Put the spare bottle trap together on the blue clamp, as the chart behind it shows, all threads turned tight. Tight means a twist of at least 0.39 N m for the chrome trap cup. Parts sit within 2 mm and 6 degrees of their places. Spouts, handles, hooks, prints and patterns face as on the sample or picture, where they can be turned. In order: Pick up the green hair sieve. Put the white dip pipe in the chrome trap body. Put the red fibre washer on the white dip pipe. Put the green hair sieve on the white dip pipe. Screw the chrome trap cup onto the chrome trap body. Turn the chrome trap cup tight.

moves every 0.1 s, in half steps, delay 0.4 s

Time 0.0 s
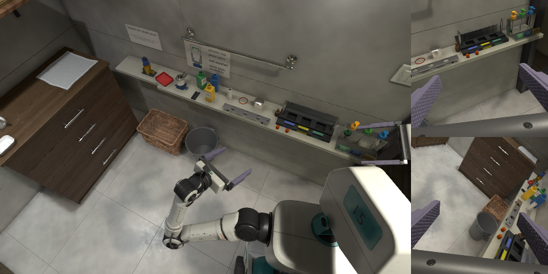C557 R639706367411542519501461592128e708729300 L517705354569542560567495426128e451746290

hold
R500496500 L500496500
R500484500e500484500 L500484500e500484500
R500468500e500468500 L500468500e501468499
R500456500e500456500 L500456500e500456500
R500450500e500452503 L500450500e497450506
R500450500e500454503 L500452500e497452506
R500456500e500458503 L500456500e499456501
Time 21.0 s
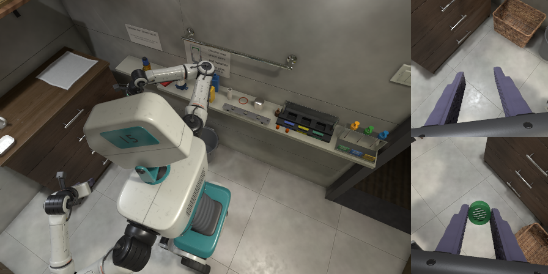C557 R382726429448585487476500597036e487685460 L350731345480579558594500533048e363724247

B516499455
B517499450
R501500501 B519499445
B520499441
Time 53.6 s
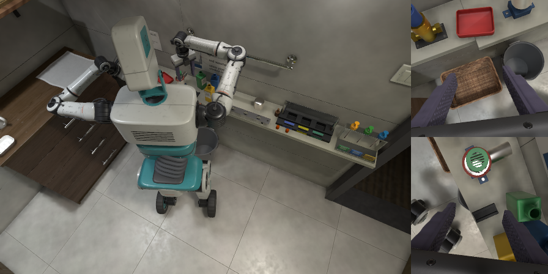C557 R461738506495599512589499546077e533675466 L381740508534585540576500435075e305706433

R597500464511516503500e580510408
R595502466510516502500e573520403
R598504469510516502500e563522396
R599506470510516502500e554522389
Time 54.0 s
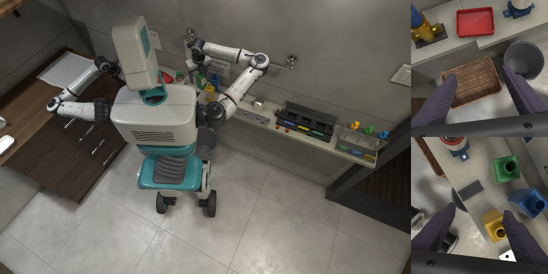C557 R479736498492597521593500537077e554676449 L381740508534585540576500435075e305706433

R598506471513516502500
R598508471511516500500
R599510473511516500500
R601512474511516500500
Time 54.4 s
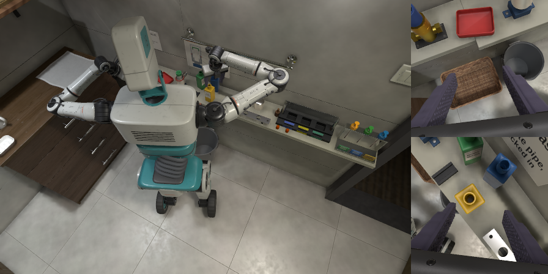C557 R500737490493595531597499525077e569681425 L381740508534585540576500435075e305706433

R601514474511518500500
R599516476511518500500
R599520476510518499500e481520398
R596530476511518497500e474522411
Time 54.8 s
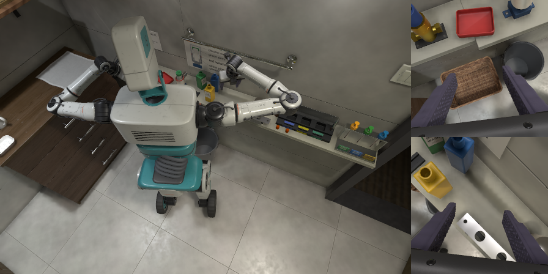C557 R522738484496591540599499513077e574688397 L381740508534585540576500435075e305706433

R591538478514516497500
R575544483513514499500
R557548489508512500500
R537540498506508500500
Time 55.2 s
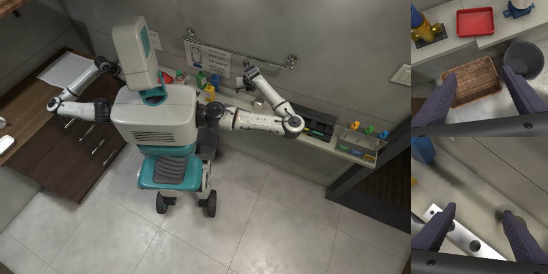C557 R547744478503587549600498498077e570692374 L381740508534585540576500435075e305706433

R521528502
R508514500501502499500
hold
hold
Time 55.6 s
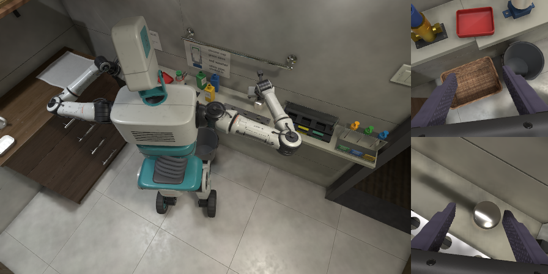C557 R559753475507583555599498490077e566693364 L381740508534585540576500435075e305706433

hold
R503518503501502501500
R506536509e504506510
R506548511500502503500
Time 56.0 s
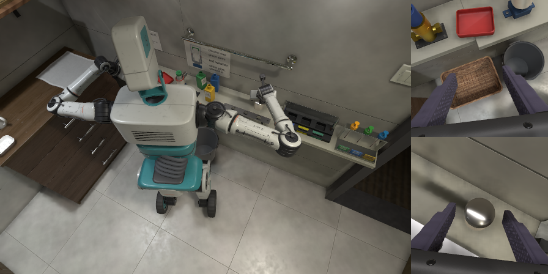C557 R561755476508583556599498489077e565693364 L381740508534585540576500435075e305706433

R501548513503502503500
R501540510501502501500
R501528507
R500514503
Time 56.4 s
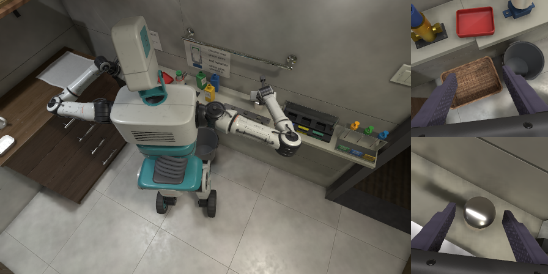C557 R562762477508582556599499487077e566693366 L381740508534585540576500435075e305706433

hold
hold
R500500500
R500500500500500500473
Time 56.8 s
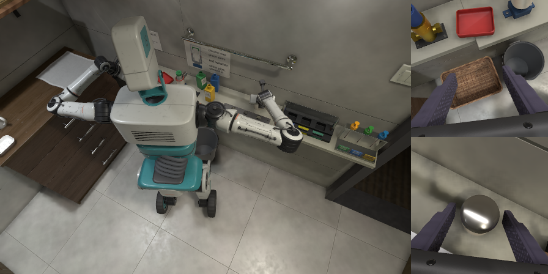C557 R562768479508582557599500486077e568693369 L381740508534585540576500435075e305706433

hold
hold
hold
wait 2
R499498501500500500493
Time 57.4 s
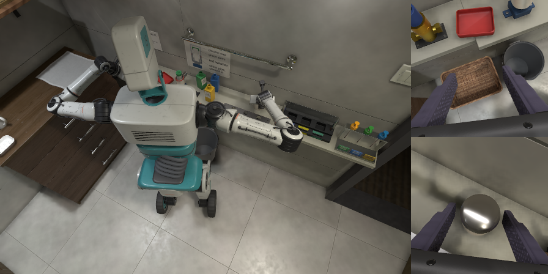C557 R562768479508582557599500486067e568693369 L381740508534585540576500435075e305706433

R494484503
R487464507500498500500
R463448517500492500500
R436442526500486500500
R420442533500482500500
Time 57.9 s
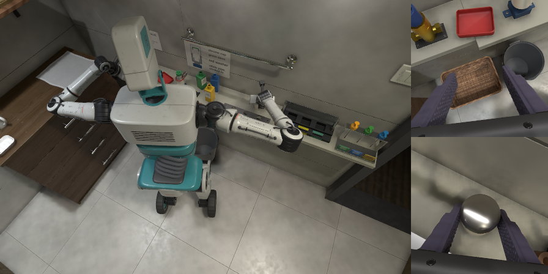C557 R562767479508582556599500486057e568693369 L381740508534585540576500435075e305706433

R412446536499480501500e518500555
R408450537499480501500
R406450536501482501500
R406454533501482501500
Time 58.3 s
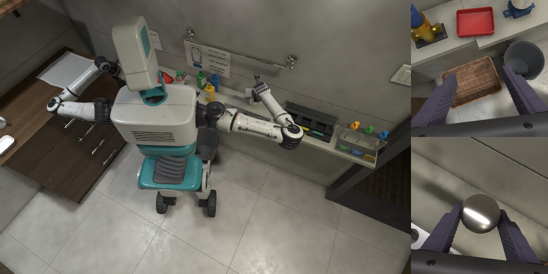C557 R549755484503582557600500496057e570692374 L381740508534585540576500435075e305706433

R406454533500480500500
R403456533500480500500
R403456530501480501500
R402458526503482500500
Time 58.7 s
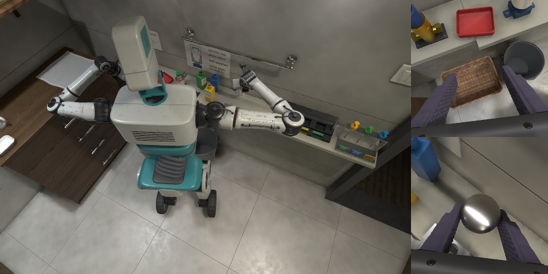C557 R529744492494583556599500510057e573690391 L381740508534585540576500435075e305706433

R402458526503482500500e479462593
R399460526503480500500
R399460526503480500500
R401462524503482500500
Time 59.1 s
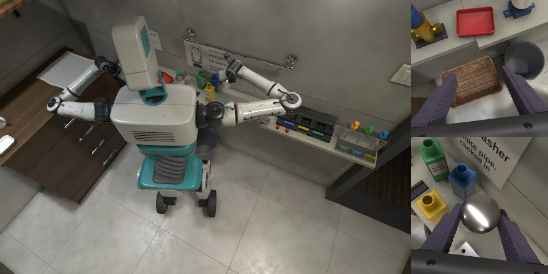C557 R507735498486582555597500525057e573684411 L381740508534585540576500435075e305706433

R398464524503482500500
R398468524503482500500e445462579
R401470527503482500500
R411476526503482500500
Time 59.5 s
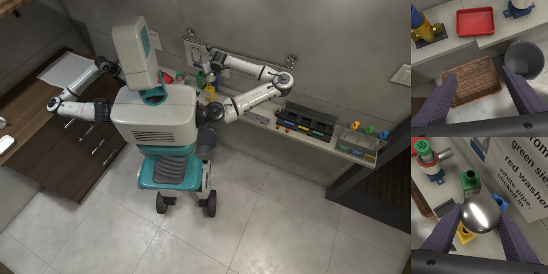C557 R482725505478582553592499540057e565676432 L381740508534585540576500435075e305706433

R423484522501484501500
R445490518501490501500
R466494514501494501500
R484496507
